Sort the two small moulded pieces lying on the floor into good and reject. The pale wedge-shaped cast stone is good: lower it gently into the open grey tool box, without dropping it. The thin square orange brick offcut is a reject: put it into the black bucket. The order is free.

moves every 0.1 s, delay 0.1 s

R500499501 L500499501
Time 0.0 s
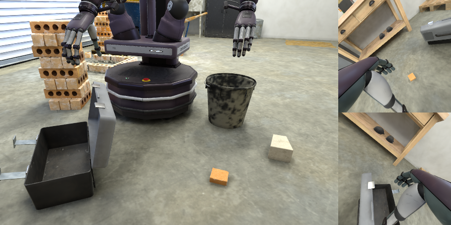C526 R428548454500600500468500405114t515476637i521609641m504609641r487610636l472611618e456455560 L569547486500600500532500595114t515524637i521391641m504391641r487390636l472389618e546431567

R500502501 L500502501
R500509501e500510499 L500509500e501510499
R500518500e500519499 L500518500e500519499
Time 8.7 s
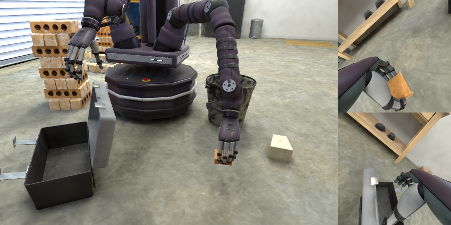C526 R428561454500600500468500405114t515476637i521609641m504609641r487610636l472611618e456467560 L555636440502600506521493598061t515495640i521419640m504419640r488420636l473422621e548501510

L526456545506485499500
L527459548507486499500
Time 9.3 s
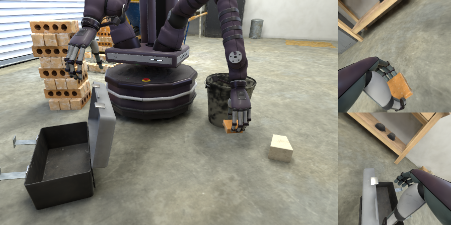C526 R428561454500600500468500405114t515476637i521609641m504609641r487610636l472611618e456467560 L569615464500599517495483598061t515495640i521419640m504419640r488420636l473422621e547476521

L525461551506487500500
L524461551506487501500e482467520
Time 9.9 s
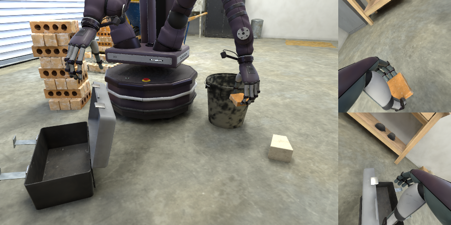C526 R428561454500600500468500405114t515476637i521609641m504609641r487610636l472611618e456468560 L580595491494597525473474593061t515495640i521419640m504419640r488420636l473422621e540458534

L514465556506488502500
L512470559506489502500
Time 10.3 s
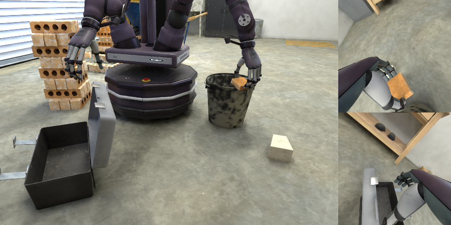C526 R428561454500600500468500405114t515476637i521609641m504609641r487610636l472611618e456468560 L585583510488595529461468586061t515495640i521419640m504419640r488420636l473422621e537449546

L503488566505490502500e498485528
L501494567505490502500
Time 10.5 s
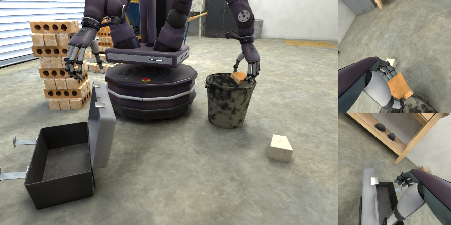C526 R428561454500600500468500405114t515476637i521609641m504609641r487610636l472611618e456468560 L586581522484594531456466583061t515495640i521419640m504419640r488420636l473422621e537446552

L499501567505490502500
L497506565504490502500
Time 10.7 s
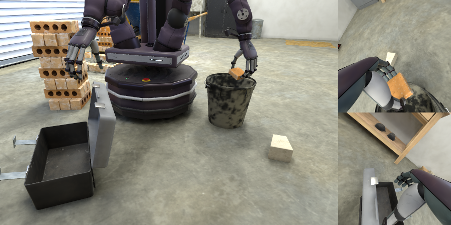C526 R428561454500600500468500405114t515476637i521609641m504609641r487610636l472611618e456468560 L586580533481593532451463579061t515495640i521419640m504419640r488420636l473422621e538444556

L496509557504492502500
L497510546503493501500
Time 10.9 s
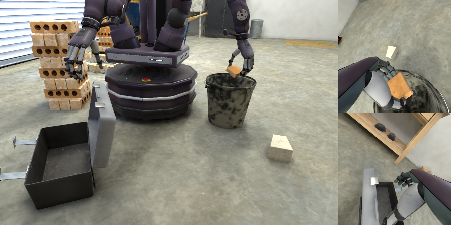C526 R428561454500600500468500405114t515476637i521609641m504609641r487610636l472611618e456468560 L585581545478592533447461575061t515495640i521419640m504419640r488420636l473422621e540443561

L498507529
L499503513501498500500
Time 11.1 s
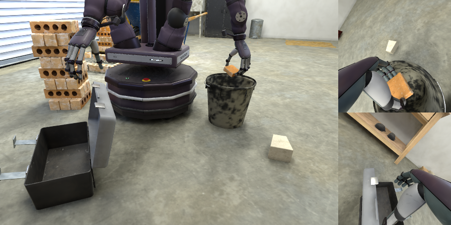C526 R428561454500600500468500405114t515476637i521609641m504609641r487610636l472611618e456468560 L584583552476591533444459572061t515495640i521419640m504419640r488420636l473422621e542443563

hold
hold
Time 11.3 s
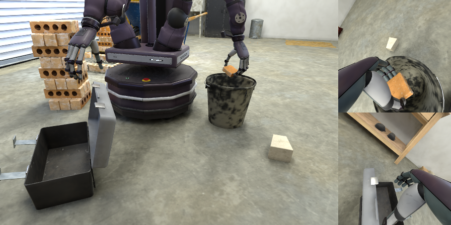C526 R428561454500600500468500405114t515476637i521609641m504609641r487610636l472611618e456468560 L584584554476591533444459572061t515495640i521419640m504419640r488420636l473422621e542443563

L500498500
hold
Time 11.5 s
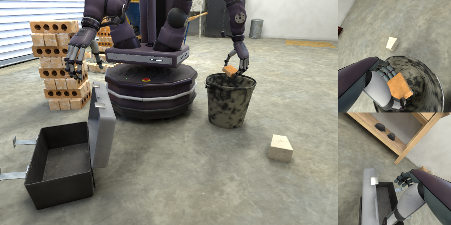C526 R428561454500600500468500405114t515476637i521609641m504609641r487610636l472611618e456468559 L584584554476591534444458571061t515495640i521419640m504419640r488420636l473422621e542443563

hold
L499506501502501499500t499471496m501509499r500504500
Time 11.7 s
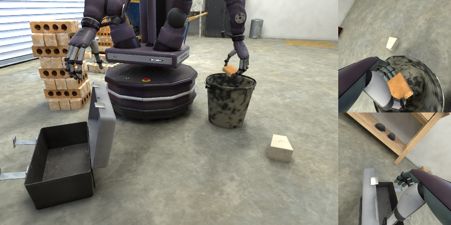C526 R428561454500600500468500405114t515476637i521609641m504609641r487610636l472611618e456468560 L584584554476591534444458571061t515495640i521419640m504419640r488420636l473422621e542443563

L498514501503501498500
L498524501505501497500
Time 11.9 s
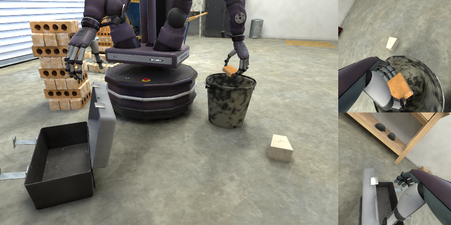C526 R428561454500600500468500405114t515476637i521609641m504609641r487610636l472611618e456468560 L584585554476591535444458571061t514495640i521419641m504419641r488419636l473422621e543444561

L497530501506501497500
L497536502506501498500
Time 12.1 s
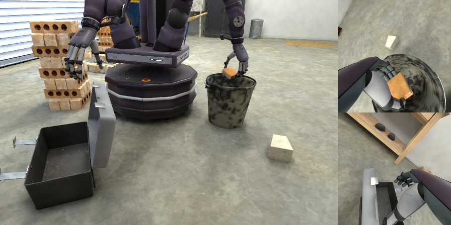C526 R428561454500600500468500405114t515476637i521609641m504609641r487610636l472611618e456468560 L584590554478590538443457570061t514495640i521419641m505419641r488419636l473422621e546447555

L498540503505501499500
L498543503504500500500
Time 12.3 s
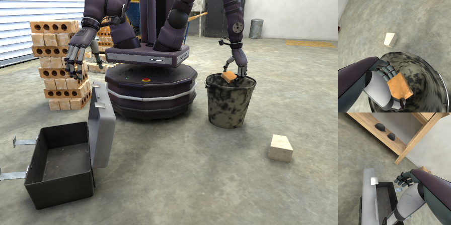C526 R428561454500600500468500405114t515476637i521609641m504609641r487610636l472611618e456468560 L583594555479589541443455569061t514495640i521419641m505419641r488419636l473422621e547450552

L498546504503500501500t502472496m500509498r500505499
L499548504502499502500
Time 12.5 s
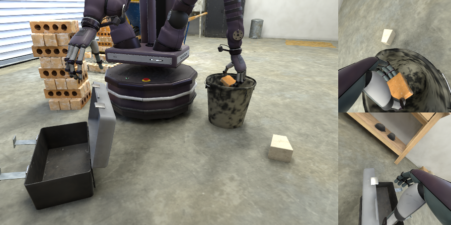C526 R428561454500600500468500405114t515476637i521609641m504609641r487610636l472611618e456468560 L583602556480588544444453568061t514495640i521419641m505419641r488419636l473422621e553455548

L500550506501498503500
L501552506499497503500
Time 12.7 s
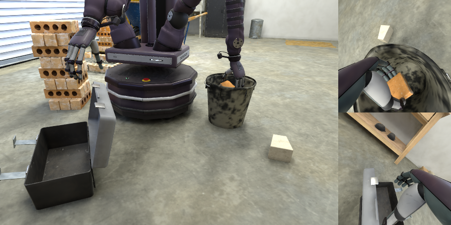C526 R428561454500600500468500405114t515476637i521609641m504609641r487610636l472611618e456468560 L583611556478586545444451567061t514495640i521419641m505419641r487419636l473422621e560462545

L501555507497497504500
L501556508495496504500e557551533
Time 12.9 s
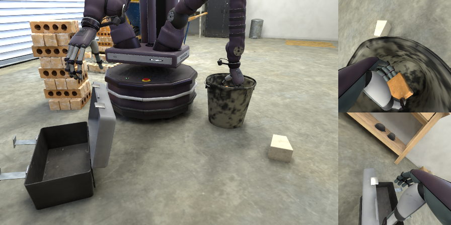C526 R428561454500600500468500405114t515476637i521609641m504609641r487610636l472611618e456468560 L583622558475586545444449566061t515495640i521419641m504419641r487419636l473422621e573474546

L501555509493496503500e555552543
L501550509492496502500
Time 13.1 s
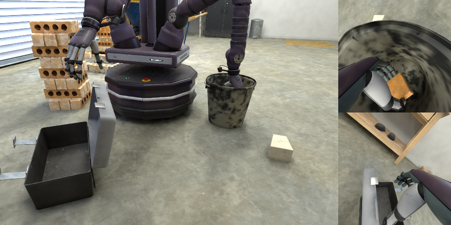C526 R428561454500600500468500405114t515476637i521609641m504609641r487610636l472611618e456468560 L583630559473586543444449566061t515495640i521419641m504419641r487419636l473422621e578479548

L500545509490496502500
L499538508490496501500
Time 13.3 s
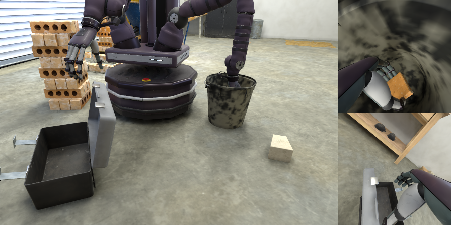C526 R428561454500600500468500405114t515476637i521609641m504609641r487610636l472611618e456467559 L583642560470587538443451567061t515495640i521419641m504419641r487419636l473422621e590492560

L499531507491497500500
L499523505492497499500
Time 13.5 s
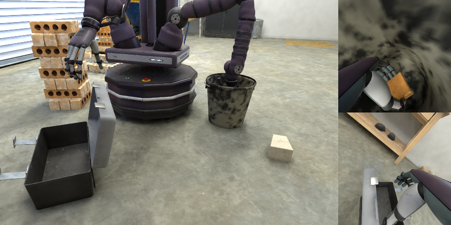C526 R428561454500600500468500405114t515476637i521609641m504609641r487610636l472611618e456467559 L582647561468589534443454568061t515495640i521419641m504419641r487419636l473422621e593496565

L499517504494498499500
L499511503495499499500
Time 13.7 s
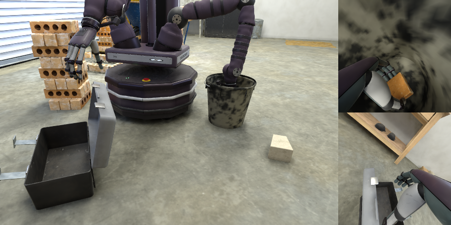C526 R428561454500600500468500405114t515476637i521609641m504609641r487610636l472611618e456467559 L582653562468591528441458569061t515495640i521419641m504419641r487419636l473422621e597503575

L499507501497499499500
L499503501
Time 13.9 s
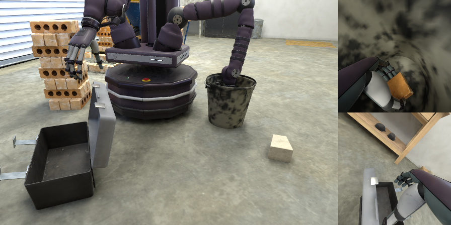C526 R428561454500600500468500405114t515476637i521609641m504609641r487610636l472611618e456467559 L582655562468591525441460570061t515495640i521419641m504419641r487419636l473422621e598505578

hold
hold
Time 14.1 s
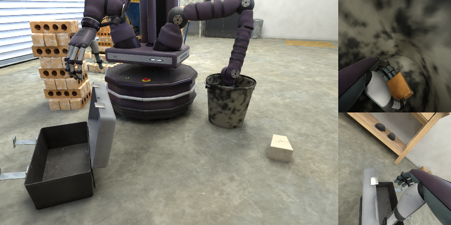C526 R428561454500600500468500405114t515476637i521609641m504609641r487610636l472611618e456467559 L582656562468592524440461570061t515495640i521419641m504419641r487419636l473422621e598506579

hold
hold
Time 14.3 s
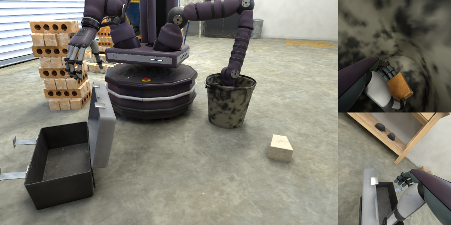C526 R428561454500600500468500405114t515476637i521609641m504609641r487610636l472611618e456467559 L582656562468592524440461570061t515495640i521419641m504419641r487419636l473422621e598506579

hold
L500499500
L500500500
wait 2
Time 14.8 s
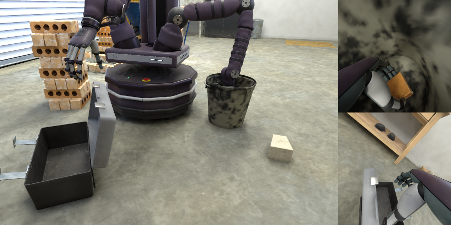C526 R428561454500600500468500405114t515476637i521609641m504609641r487610636l472611618e456467559 L582656562468592524440461570061t515495640i521419641m504419641r487420636l473422621e598506579

hold
Lt501481498i499512498m500506498r500503499
L500498500t500496500i500503500m500501500r500501500
L500497500t500501500i500498500m500498500r500498500l500498500
L500496500t500503500i500496500m500496500r500496500l500496500
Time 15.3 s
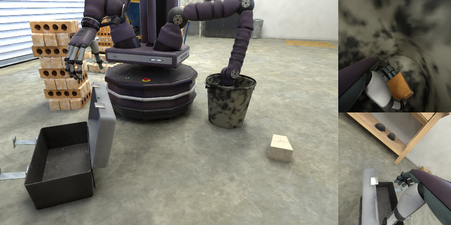C526 R428561454500600500468500405114t515476637i521609641m504609641r487610636l472611618e456468559 L582656562468592524440461570063t515496640i521418641m504418641r487419636l473422621e598506579

L500495500t500507500i500494500m500494500r500493500l500491500
L499494500t500519500i500483500m500483500r500483500l500478500
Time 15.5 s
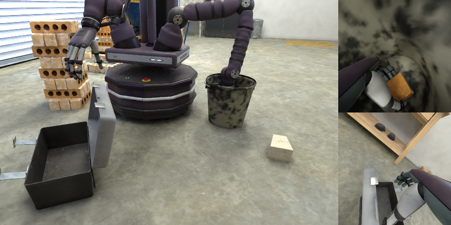C526 R428561454500600500468500405114t515476637i521609641m504609641r487610636l472611618e456467559 L582656562468592524440461570068t515498640i521415641m504416641r487416636l473418621e598505579

L499492498500500501500t500517500i500484500m500484500r500483500l500479500
L498487496501499501500t500511499
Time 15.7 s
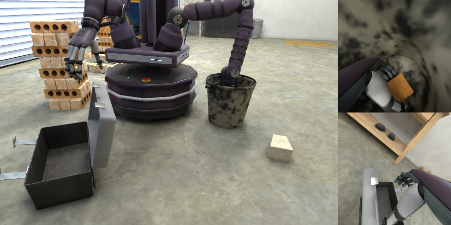C526 R428561454500600500468500405114t515476637i521609641m504609641r487610636l472611618e456467559 L582655562468592524440461570092t515512640i521404641m504404641r487405636l473402622e597504579

L498476493502498502500
R498499501 L497464492503497503500
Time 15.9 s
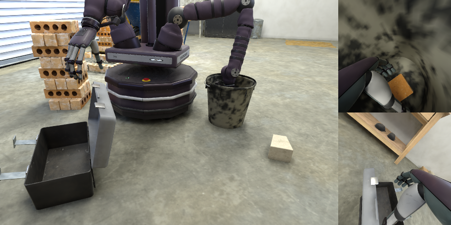C526 R428561454500600500468500405114t515476637i521609641m504609641r487610636l472611618e456468559 L581652562468591525440460569103t515517640i521399641m504399641r487398636l473396621e596501576

R491499504 L496451492503497503500
R482499508 L496442492503497503500
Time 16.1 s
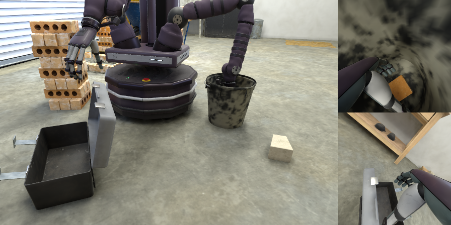C526 R428561454500600500468500405114t515476637i521609641m504609641r487610636l472611618e455467559 L581646560465590526439458567104t515518639i521398641m504399641r487398636l473396621e593493572

R469499514 L497436495502497503500
R459499519 L498435497501496503500
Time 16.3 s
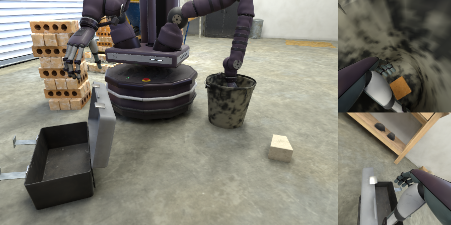C526 R424561455500600500468500405114t515476637i521609641m504609641r487610636l472611618e453465560 L580635559464589527439456565104t515518639i521398641m504399641r487398636l473396621e588481569

R449499523 L498434500500496502500
R444499526 L499435502499497501500
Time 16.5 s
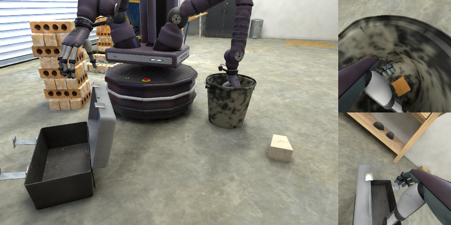C526 R417561459500600500468500405114t515476637i521609641m504609641r487610636l472611618e448462561 L580624558462589526438455564104t515518639i521398641m504399641r487398636l473396621e580470568

R440499527 L500434504498497501500
R440499528 L502435505498497500500
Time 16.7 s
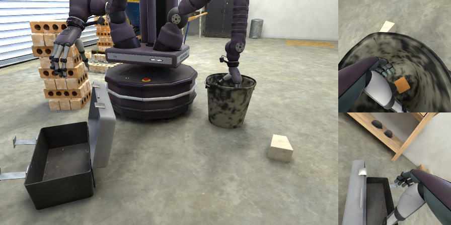C526 R407561463500600500468500405114t515476637i521609641m504609641r487610636l472611618e440458561 L579613558461589525437455563104t515518639i521398641m504399641r487398636l473396621e572460570

R439499528 L506438498497497499500
R439499528 L511442488496497499500
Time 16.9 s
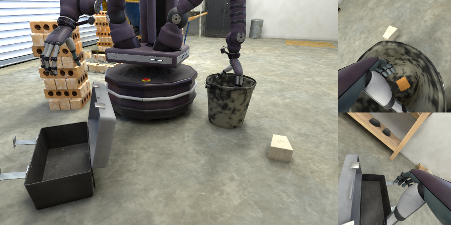C526 R399561467500600500468500405114t515476637i521609641m504609641r487610636l472611618e436456562 L580604559461589523436456562104t515518639i521398641m504399641r487398636l473396621e567455571

R439499528 L519450476495497498500
R440499527 L525459467495497497500
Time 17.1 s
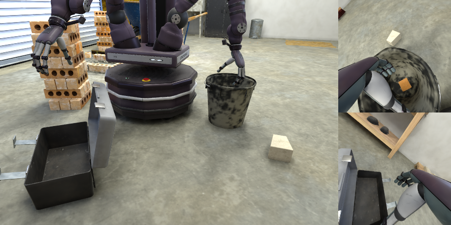C526 R386561472500600500468500405114t515476637i521609641m504609641r487610636l472611618e423452565 L582592556462590519434458562104t515518639i521398641m504399641r487398636l473396621e554446572

R439499528 L529470459494497496500
R439499527 L531479454494497496500
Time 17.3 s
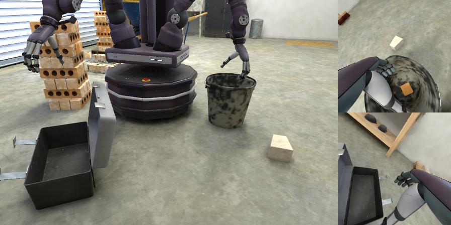C526 R375561477500600500468500405114t515476637i521609641m504609641r487610636l472611618e414450567 L587585550463592516432462562104t515518639i521398641m504399641r487398636l473396621e551444573

R438499528 L534489452493496495500
R439499528 L535499450493496495500
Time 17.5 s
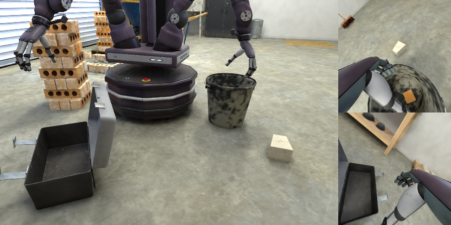C526 R365561482500600500468500405114t515476637i521609641m504609641r487610636l472611618e405449570 L593582542465593512430466562104t515518639i521398641m504399641r487398636l473396621e552445572

R439499528 L535509451493496494500
R439499528 L535516452494496494500
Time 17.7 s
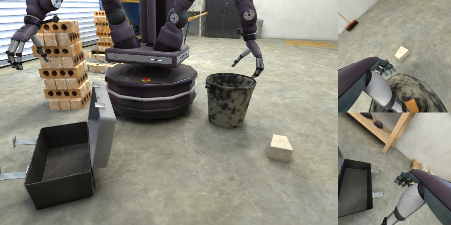C526 R354561486500600500468500405114t515476637i521609641m504609641r487610636l472611618e397449573 L599582533468594508427470562104t515518639i521398641m504399641r487398636l473396621e556448569

R439499528 L534523453494496494500
R439499528 L533527454494496494500
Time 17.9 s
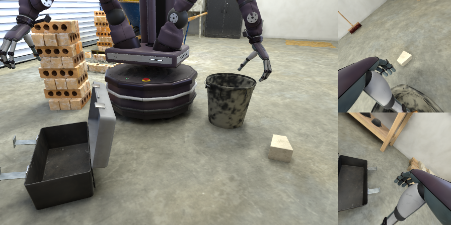C526 R344561491500600501468501405114t515476637i521609641m504609641r487610636l472611618e388450577 L605585524471596504425475561104t515518639i521398641m504399641r487398636l473396621e560452564

R439499528 L530530454494496494500
R440499528 L528532453495496494500
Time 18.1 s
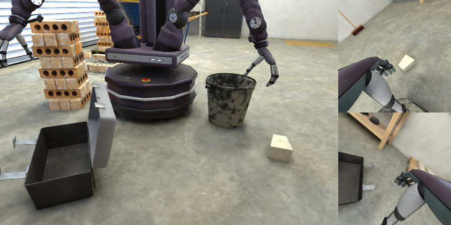C526 R333561496500600501468501405114t515476637i521609641m504609641r487610636l472611618e381452580 L611590516473596500423479560104t515518639i521398641m504399641r487398636l473396621e565458559

R447499525 L526533452496495494500
R457499520 L524534452497495494500
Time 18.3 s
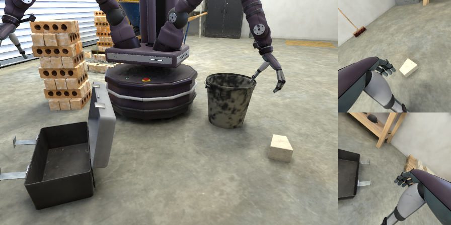C526 R323561500500600501468501405114t515476637i521609641m504609641r487610636l472611618e375454584 L616596508476597497421483558104t515518639i521398641m504399641r487398636l473396621e568464552

R474499512 L522535451497495494500
R488500506 L520536451497495494500
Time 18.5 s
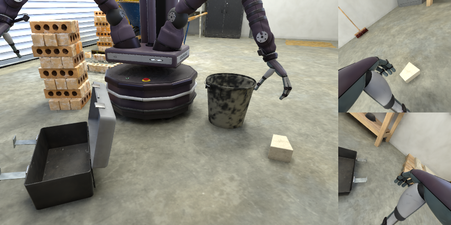C526 R315560503500600500468500405114t515476637i521609641m504609641r487610636l472611618e371455585 L621602499479598495419486556104t515518639i521398641m504399641r487398636l473396621e569471544

L518540453498495494500
R499499501 L515543456499495494500
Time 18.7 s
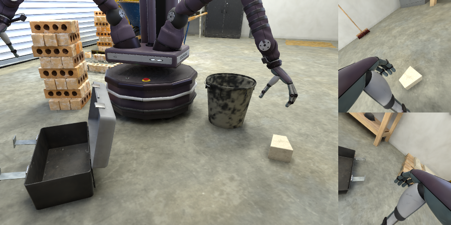C526 R314560504500600500468500405114t515476637i521609641m504609641r487610636l472611618e371455586 L624606493482598493417488555104t515518639i521398641m504399641r487398636l473396621e569475540

L512549462500495494500
L510553468500494493500
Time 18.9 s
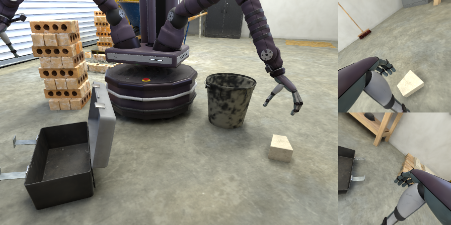C526 R314560504500600500468500405114t515476637i521609641m504609641r487610636l472611618e371455586 L627616483485599492415492552104t515518639i521398641m504399641r487398636l473396621e566489527

L507552478500494493500
L504548486500495493500
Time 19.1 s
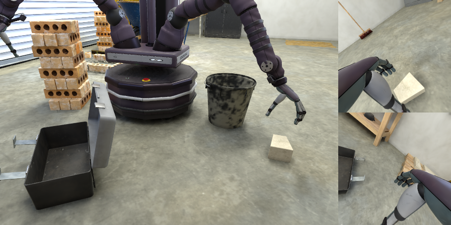C526 R314560504500600500468500405114t515476637i521609641m504609641r487610636l472611618e371455586 L629625477489599492413494549104t515518639i521398641m504399641r487398636l473396621e563500520

L503538494500496494500
L501529498501497495500
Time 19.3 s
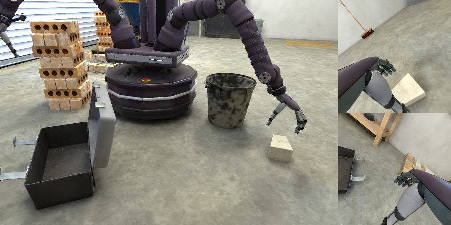C526 R314560504500600500468500405114t515476637i521609641m504609641r487610636l472611618e371455586 L630633475493599492411497546104t515518639i521398641m504399641r487398636l473396621e560508516

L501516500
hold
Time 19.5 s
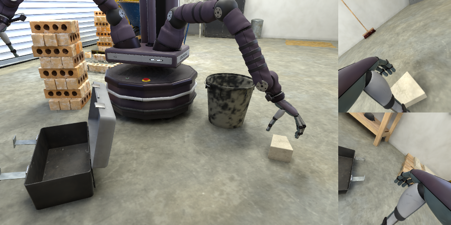C526 R314560504500600500468500405114t515476637i521609641m504609641r487610636l472611618e371455586 L631638475496600492410500545104t515518639i521398641m504399641r487398636l473396621e558513513

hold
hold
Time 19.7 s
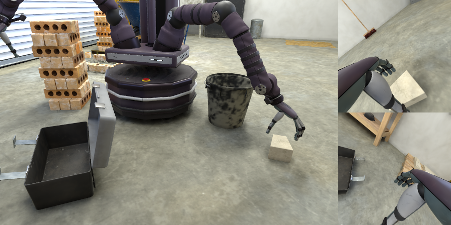C526 R314560504500600500468500405114t515476637i521609641m504609641r487610636l472611618e371455586 L630639475496600492410500544104t515518639i521398641m504399641r487398636l473396621e558513513

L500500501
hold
